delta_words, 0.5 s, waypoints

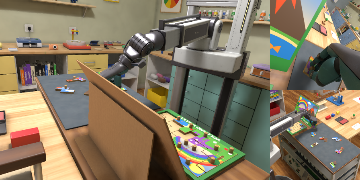R -75 280 663, 0 100 -1, -97 -1 -24, 5, tips 15 39 121, 24 61 123, 6 56 122, -8 30 72, -17 31 64. Base. Camera 360, 3 34 94, 100 -9 0

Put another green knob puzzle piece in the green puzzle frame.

R right 129 down 1 near 51 tipaway 1 cw 32 tipright 1 close 3t500501500i500499500m500499500r500500499l501500500 B500500500
